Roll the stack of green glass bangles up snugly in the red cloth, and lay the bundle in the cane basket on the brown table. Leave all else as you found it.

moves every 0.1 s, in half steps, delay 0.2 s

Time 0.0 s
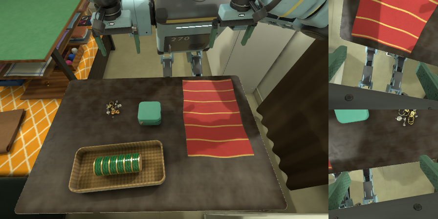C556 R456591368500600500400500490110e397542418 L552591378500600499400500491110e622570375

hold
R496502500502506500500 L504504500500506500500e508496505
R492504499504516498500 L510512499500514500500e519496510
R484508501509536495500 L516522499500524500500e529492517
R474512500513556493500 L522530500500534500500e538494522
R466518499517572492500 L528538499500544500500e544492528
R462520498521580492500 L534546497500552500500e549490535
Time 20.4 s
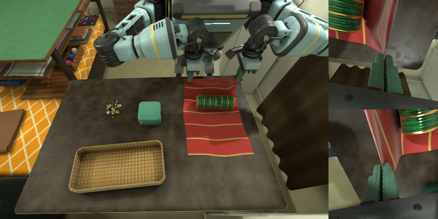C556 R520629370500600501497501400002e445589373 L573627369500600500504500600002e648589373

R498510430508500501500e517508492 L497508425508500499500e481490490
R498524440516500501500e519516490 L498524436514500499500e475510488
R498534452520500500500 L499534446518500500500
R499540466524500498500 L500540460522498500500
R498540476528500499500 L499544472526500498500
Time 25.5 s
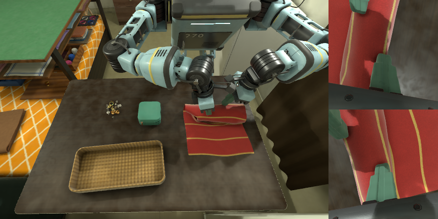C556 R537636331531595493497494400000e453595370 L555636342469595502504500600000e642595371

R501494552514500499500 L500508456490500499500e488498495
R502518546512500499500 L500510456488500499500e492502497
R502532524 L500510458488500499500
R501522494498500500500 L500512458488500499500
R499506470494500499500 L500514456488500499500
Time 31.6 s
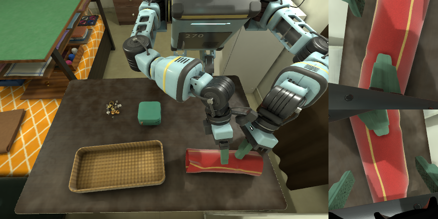C556 R540632293520590462497462407104e472590365 L556635288468585458503546589000e627595365

R500502500
R502510496
R505522492
R507536485
R510544481
R510544481
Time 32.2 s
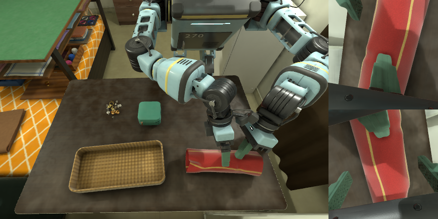C556 R540634292519591463497463407105e474591365 L556635288468585458503546589000e627595365

R508538483 L502504500
R507530489 L508498501
R505522490 L518488502
R503510488 L534470505502500500500
R501504488 L547460512506500499521
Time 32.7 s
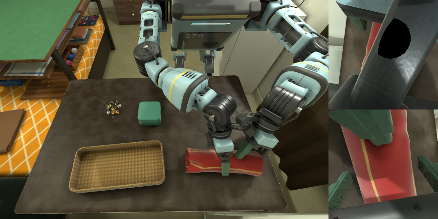C556 R543645288519591463497463407105e480596365 L556634288468585458503546589000e628595365

R499500484 L559462534513498495500
R500500480 L565468554519498492540
R500498480 L568472567523498492500e556472523
R498498480 L568476571525496492527
R498498480 L560480568525496490500
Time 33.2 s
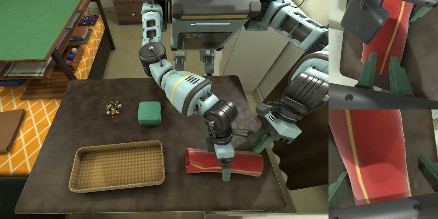C556 R543646284520591463497463407105e485597365 L569626294471589465504538592028e638590369

R500500480 L551482557523498492506
R500500482 L536488542517500494500
R499500484 L524494526510500497500
L511498513
L502498504502500498500
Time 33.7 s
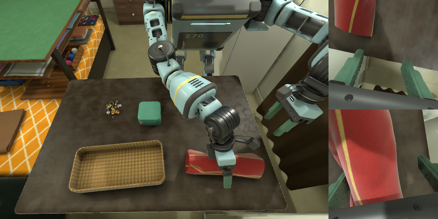C556 R543646279520591463497463407105e493596366 L584620310478596482504520598060e649585374

L498500500
hold
hold
hold
R500502504500500500487
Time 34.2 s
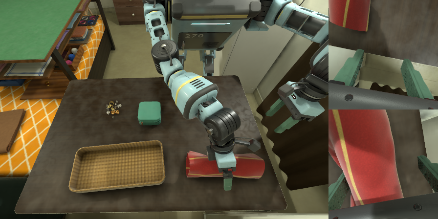C556 R543646277520591463497463407105e496595366 L585620312479596484504517598060e649585374

R501504508500500500474
R501506512
R501506512500500500487
R501504512
R499502510
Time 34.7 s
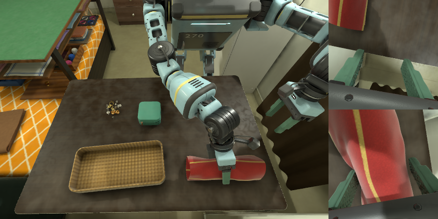C556 R543646279519591463497463407074e492596366 L585620312479596484504517598060e649585374

hold
R500502502
hold
R500502500500500500490
hold
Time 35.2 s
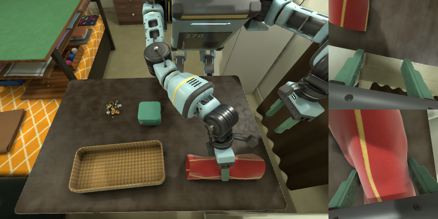C556 R543647281519591463497462407073e489597365 L585620312479596484504517598060e649585374

hold
hold
R500502500500500500493
R500502500500500500504
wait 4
R502490502
R501476506
R501450512e480468496
R494430518
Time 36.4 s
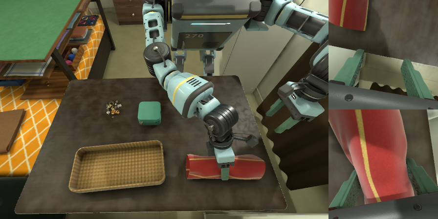C556 R543646281519591463497462407069e488597365 L585620312479596484504517598060e649585374

R472418520
R446426515502498498500
R421444507504496498500 L500500500
R407464501504496500500
R402476497502496500500
